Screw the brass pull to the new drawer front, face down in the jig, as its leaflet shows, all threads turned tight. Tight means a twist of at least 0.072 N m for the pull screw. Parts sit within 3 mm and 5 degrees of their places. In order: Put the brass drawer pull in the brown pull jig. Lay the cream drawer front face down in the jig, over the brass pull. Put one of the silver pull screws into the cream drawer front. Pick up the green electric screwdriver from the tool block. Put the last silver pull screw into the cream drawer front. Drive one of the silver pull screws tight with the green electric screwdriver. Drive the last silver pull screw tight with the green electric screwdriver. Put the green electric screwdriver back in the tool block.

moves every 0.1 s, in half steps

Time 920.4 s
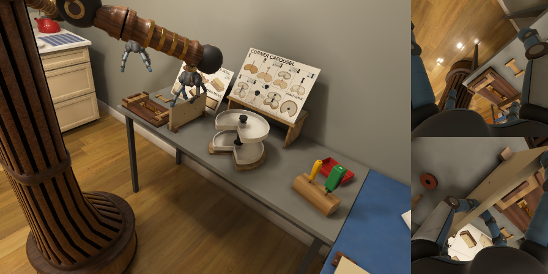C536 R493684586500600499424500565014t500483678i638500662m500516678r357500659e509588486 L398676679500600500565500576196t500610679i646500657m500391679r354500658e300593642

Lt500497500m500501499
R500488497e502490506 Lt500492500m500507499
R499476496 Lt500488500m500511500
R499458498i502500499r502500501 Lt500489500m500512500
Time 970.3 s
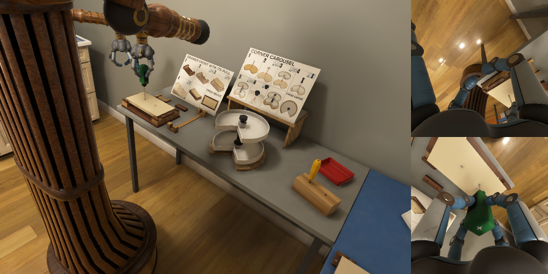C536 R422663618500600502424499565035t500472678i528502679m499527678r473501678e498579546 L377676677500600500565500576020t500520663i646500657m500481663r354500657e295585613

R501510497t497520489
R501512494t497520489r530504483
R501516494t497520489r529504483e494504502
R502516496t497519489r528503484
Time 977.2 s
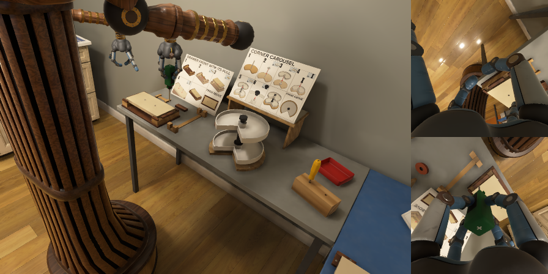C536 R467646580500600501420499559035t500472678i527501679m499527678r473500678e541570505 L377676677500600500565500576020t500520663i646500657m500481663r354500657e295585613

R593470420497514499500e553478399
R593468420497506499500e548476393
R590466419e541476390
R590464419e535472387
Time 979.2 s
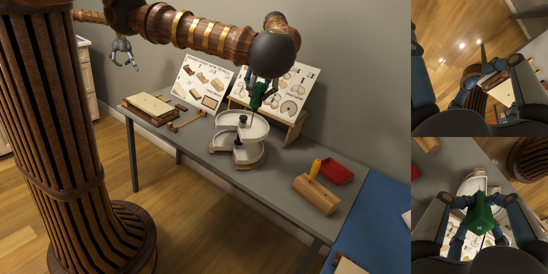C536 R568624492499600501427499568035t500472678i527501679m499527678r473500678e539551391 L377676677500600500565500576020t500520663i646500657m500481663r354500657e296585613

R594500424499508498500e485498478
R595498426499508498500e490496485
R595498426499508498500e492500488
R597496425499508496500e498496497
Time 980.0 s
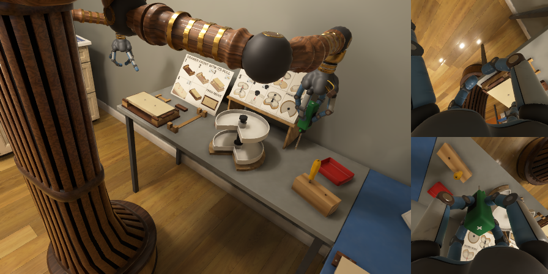C536 R612625459499600501436498577035t500472678i528501679m499527678r473500678e536551386 L377676677500600500565500576020t500520663i646500657m500481663r354500657e296585613

R594496429499508496500e518500527
R594498429498508497500i468499481m501470483r530501483e527500540
R589502432498508497500e527504544
R582508440498508497500e529502550
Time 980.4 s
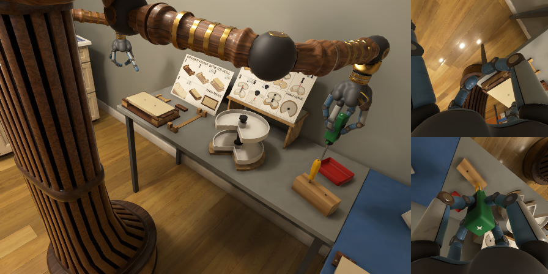C536 R633626443499600502441498580036t500472678i527501679m499527678r473500678e541552393 L377676676500600500565500576020t500520663i646500657m500481663r354500657e296585613

R563526455498506497500e525514548
R541548472e522530543
R523568487e512536533
R512578497e510540529
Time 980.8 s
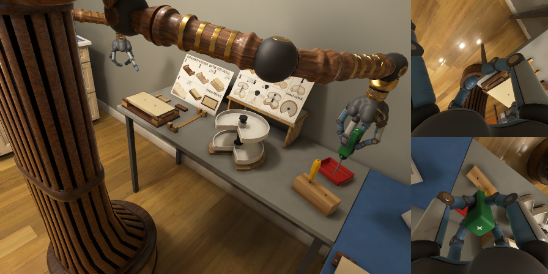C536 R644637435499600501443498582036t500472678i527501679m499527678r473500678e545557402 L377676677500600500565500576020t500520663i646500657m500481663r354500657e296585613

R506582501e507548529
R502578503e507544529
R502562503e506534527
R501540502e506524523
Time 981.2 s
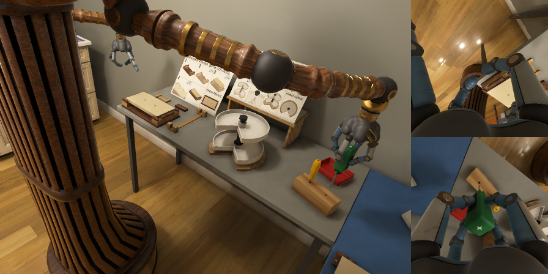C536 R646655435500600501443499582036t500472678i527501679m499527678r473500678e546566407 L377676677500600500565500576020t500520663i646500657m500481663r354500657e296585613

R499520503e505512518
hold
hold
hold
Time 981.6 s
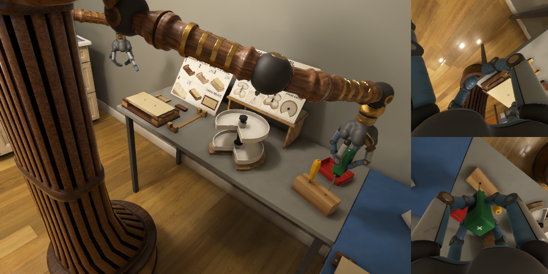C536 R646658435500600501443500582036t500472678i527501679m499527678r473500678e546568408 L377676677500600500565500576020t500520663i646500657m500481663r354500657e296585613

hold
hold
R496494501
R494494502
R494494502
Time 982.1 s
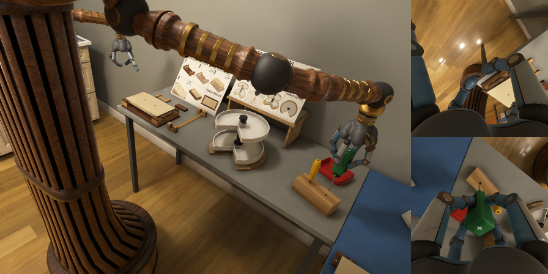C536 R646658435500600501443500582036t500472678i527501679m499527678r473500678e546568408 L377676677500600500565500576020t500520663i646500657m500481663r354500657e296585613

hold
R496494501
hold
hold
R494500499
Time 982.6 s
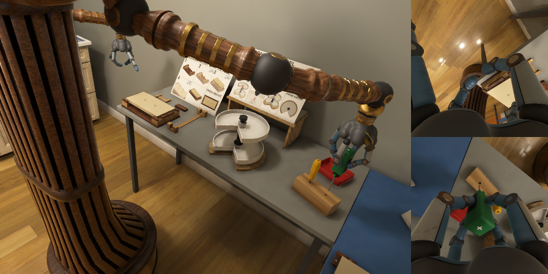C536 R646658435500600501443500582036t500472678i527501679m499527678r473500678e546568408 L377676677500600500565500576020t500520663i646500657m500481663r354500657e296585613

R493506497
R492514496
R491518497
R492518498
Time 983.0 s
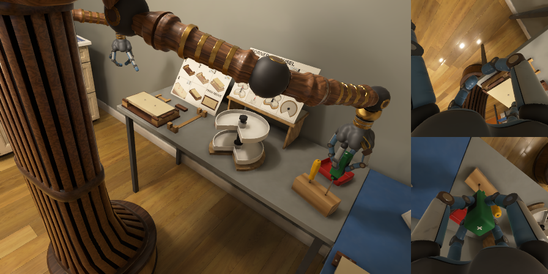C536 R645662435500600501443500582036t500472678i527501679m499527678r473500678e545570407 L377676677500600500565500576020t500520663i646500657m500481663r354500657e296585613

R494516499
R497516499
R497520499
R496530501
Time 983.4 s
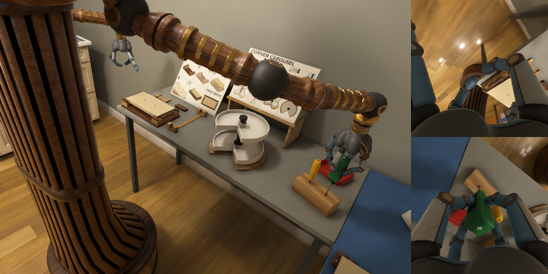C536 R645668435500600501443500582036t500472678i527501679m499527678r473500678e546573409 L377676677500600500565500576020t500520663i646500657m500481663r354500657e296585613

R496540501
R496542498
R496540501
R496528501
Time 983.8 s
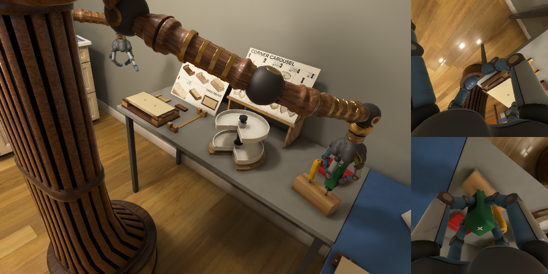C536 R645678435500600501443500582036t500472678i527501679m499527679r473500678e546579413 L377676677500600500565500576020t500520663i646500657m500481663r354500657e296585613

R496512501e504504517
R496502501t499522488i468499480m501469482r529500483e506496513
hold
hold
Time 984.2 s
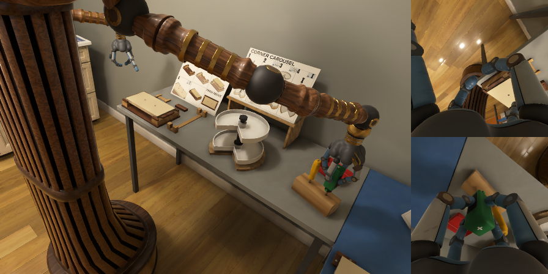C536 R645679435501600500443500582036t500472678i527501679m499527679r472500678e546579414 L377676677500600500565500576020t500520663i646500657m500481663r354500657e296585613

hold
R496500501t499518491i473500485m501475487r524500488
Rt500507497i489500495m500490496r510500496
Rt500499500i501500500m500501500r499500500
Rt500499500i501500500
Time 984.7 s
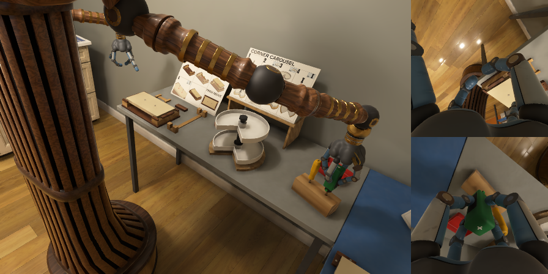C536 R645679435501600500443500582039t500470679i529501679m499528679r471500679e546579414 L377676677500600500565500576020t500520663i646500657m500481663r354500657e296585613

R497500499t500499500i501500500m500502500r498500500
Rt500498500i501500500m500502500r498500500
Rt500495500i505500500m500506500r495500500
Rt500488500i513500499m500512500r489500500
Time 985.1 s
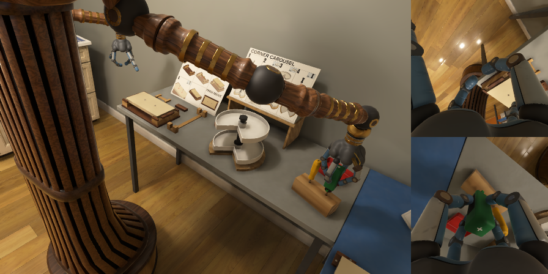C536 R645679435500600501443500582046t500467679i532501679m499532679r468500678e546579415 L377676677500600500565500576020t500520663i646500657m500481663r354500657e296585613

Rt500491500i511499499m501510500
Ri507499500r493500500
hold
R496496501
Rm500502500
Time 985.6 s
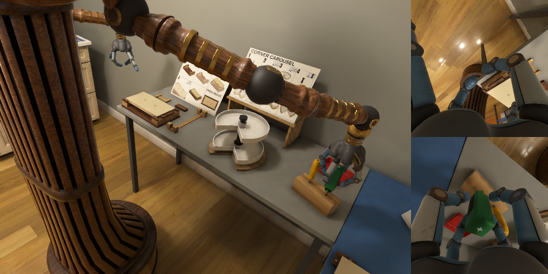C536 R645679435500600501443500582061t500459679i541500679m500539678r459500678e546579415 L377676677500600500565500576020t500520663i646500657m500481663r354500657e296585613

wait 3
R496494501m500503500
R496486501m500503501
R497476499
R497462499m500503501
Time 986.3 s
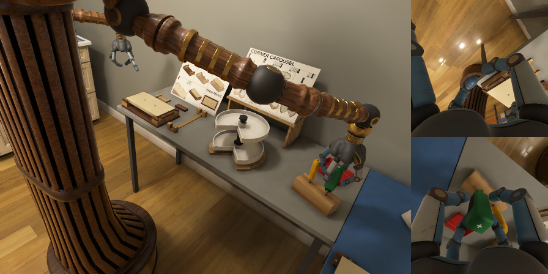C536 R645677435500600501443500582063t500459679i541500679m500542679r459500678e546578413 L377676677500600500565500576020t500520663i646500657m500481663r354500657e296585613

R496452498m501500500
R496444498m500499500
R497440499
R497432499
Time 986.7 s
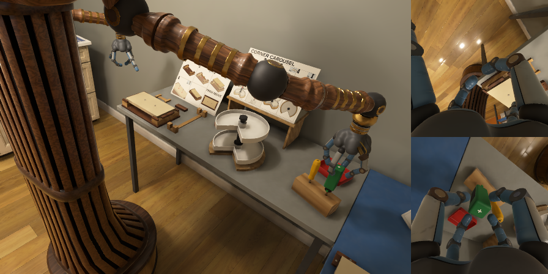C536 R645665435501600500443500582063t500459679i541500679m500542679r459500678e545572408 L377676676500600500565500576020t500520663i646500657m500481663r354500657e296585613

R497428499e502460489
R497436499
R494454499
R496474498
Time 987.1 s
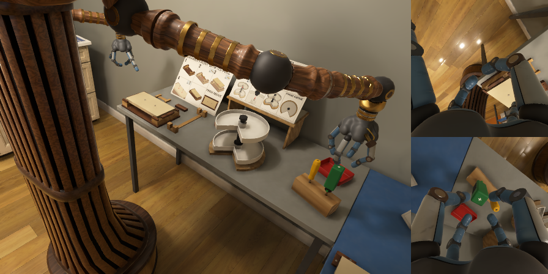C536 R645652435501600500443500582063t500459679i541500679m500541679r459500678e545565405 L377676677500600500565500576020t500520663i646500657m500481663r354500657e296585613

hold
hold
hold
hold
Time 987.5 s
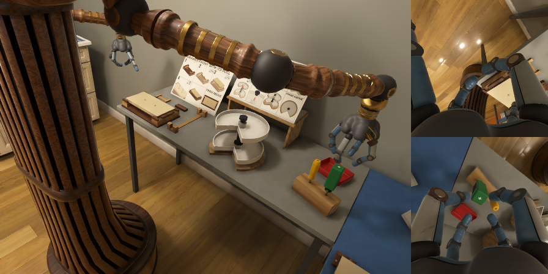C536 R645652435500600501443500582063t500459679i541500679m500541679r459500678e545565405 L377676677500600500565500576020t500520663i646500657m500481663r354500657e296585613

R496496501
hold
hold
hold
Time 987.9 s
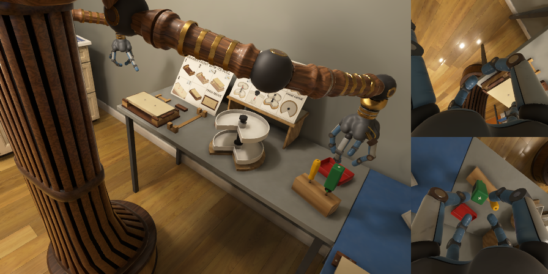C536 R645652435500600501443500582063t500459679i541500679m500541679r459500678e545565405 L377676677500600500565500576020t500520663i646500657m500481663r354500657e296585613

hold
hold
hold
hold
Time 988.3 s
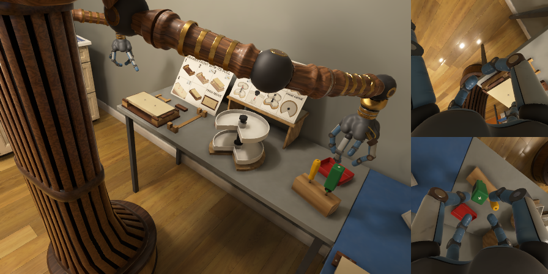C536 R645652435500600501443500582063t500459679i541500679m500541679r459500678e545565405 L377676677500600500565500576020t500520663i646500657m500481663r354500657e296585613

done
